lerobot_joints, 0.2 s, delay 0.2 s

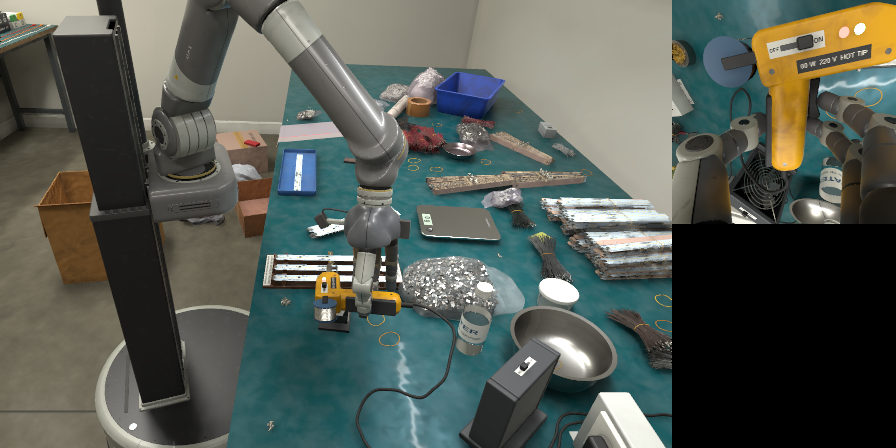R joints 63 24 9 106 -41 49 -104, 326 -511 158, -11 -29 -95, 54 78 -30, 39, tips 0 -30 176, 30 45 178, 0 33 178, -30 95 176. Torso joints 672. Base. Camera 40 -1093 727, 30 79 -54, 95 -32 5
{"j1.pos": 62.7, "j2.pos": 24.5, "j3.pos": 8.8, "j4.pos": 105.9, "j5.pos": -40.9, "j6.pos": 49.4, "j7.pos": -104.5, "grip.pos": 26, "thumb_x.pos": 0.0, "thumb_y.pos": -29.7, "thumb_z.pos": 175.6, "index_x.pos": 30.3, "index_y.pos": 45.2, "index_z.pos": 177.8, "middle_x.pos": 0.0, "middle_y.pos": 32.7, "middle_z.pos": 178.3, "ring_x.pos": -30.3, "ring_y.pos": 95.0, "ring_z.pos": 176.0, "t1.pos": 672.3, "forward.pos": 0.0, "left.pos": 0.0, "turn_left.pos": 0.0}

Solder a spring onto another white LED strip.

{"j1.pos": 47.1, "j2.pos": 17.7, "j3.pos": 4.2, "j4.pos": 116.6, "j5.pos": -58.4, "j6.pos": 49.1, "j7.pos": -81.1, "grip.pos": 16, "thumb_x.pos": 0.0, "thumb_y.pos": -8.5, "thumb_z.pos": 168.1, "index_x.pos": 30.3, "index_y.pos": 35.7, "index_z.pos": 176.6, "middle_x.pos": 0.0, "middle_y.pos": 9.6, "middle_z.pos": 171.6, "ring_x.pos": -30.3, "ring_y.pos": 95.4, "ring_z.pos": 176.0, "t1.pos": 672.3, "forward.pos": 0.2, "left.pos": 0.0, "turn_left.pos": 0.0}
